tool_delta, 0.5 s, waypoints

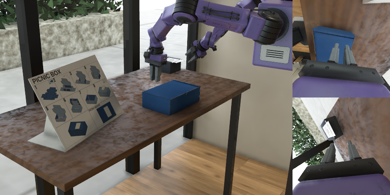R 258 538 2135, -46 65 60, 30 75 -58, 40. L 45 519 1658, -2 100 2, -76 -3 65, 19. Base. Camera 671, 0 35 94, 100 0 0

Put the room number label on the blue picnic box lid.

R535455567510494471500 L500500500 B500500500
